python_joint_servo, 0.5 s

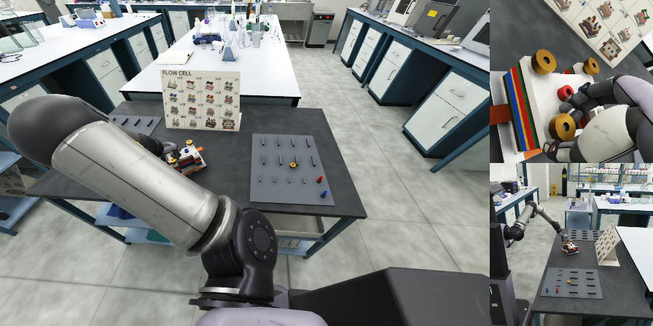R joints 131 11 -41 97 -25 -30 96, 380 -514 97, 0 0 -100, -33 -94 0, 30, tips 13 18 104, 20 61 106, 5 61 105, -9 34 55. Torso joints 715. Base. Head -86 49. Camera 56 -80 605, 5 -66 -75, -100 -7 0
arm.servo_j([2.292, 0.189, -0.716, 1.700, -0.437, -0.518, 1.678])
arm.gripper.move(0.030)
arm.move_thumb(0.013, 0.018, 0.104)
arm.move_index(0.020, 0.061, 0.106)
arm.move_middle(0.005, 0.061, 0.105)
arm.move_ring(-0.009, 0.034, 0.055)
torso.move(0.715)
base.move(0.000, 0.000, 0.000)
head.move(-1.499, 0.852)

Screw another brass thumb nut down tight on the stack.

arm.servo_j([2.296, 0.187, -0.719, 1.706, -0.436, -0.518, 1.678])
arm.gripper.move(0.022)
arm.move_thumb(0.013, 0.022, 0.104)
arm.move_index(0.020, 0.056, 0.105)
arm.move_middle(0.005, 0.054, 0.105)
head.move(-1.498, 0.851)
